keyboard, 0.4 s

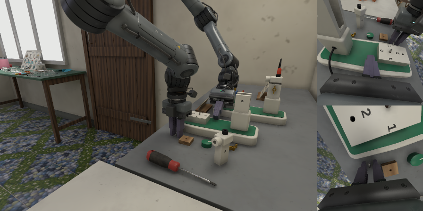R 59 315 616, 0 100 0, 78 0 -62, 20. L 221 275 677, -41 56 -71, -86 1 51, 0. Base. Camera 1127, -1 32 95, 100 2 0

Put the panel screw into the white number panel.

R> d8 r10 w10 z3
